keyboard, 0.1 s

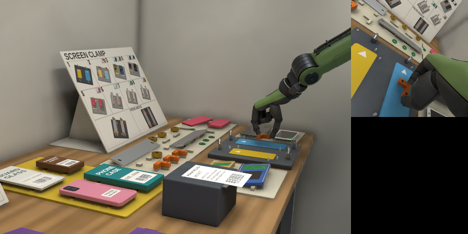R 275 297 1256, 7 99 11, -83 0 56, 15, tips 15 27 124, 15 68 126, 6 44 63, -10 42 56. Base. Camera 345, 1 20 98, 100 -4 0

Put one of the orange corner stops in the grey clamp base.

> x15 B 0 0 2.8
